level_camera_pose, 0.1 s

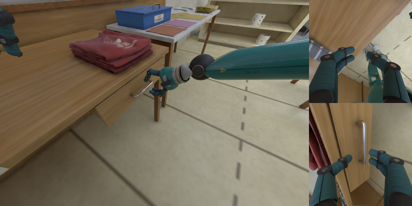R -20 299 378, -67 61 42, 51 80 -33, 40, tips 0 -29 145, 12 28 146, -12 28 147. L -285 72 199, 1 100 -1, 100 -1 9, 28, tips 0 23 146, 12 -22 147, -12 -22 147. Base. Head -5 48. Camera 1043, 0 74 67, 100 0 0
R495575345433561542551580467040t500500500i500500500m500500500 L429518300501600499600499509028t500500500i500500500m500500500 B500500500 E500500

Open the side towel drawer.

R495577345432561541551580468030t500505500i500495500m500495500
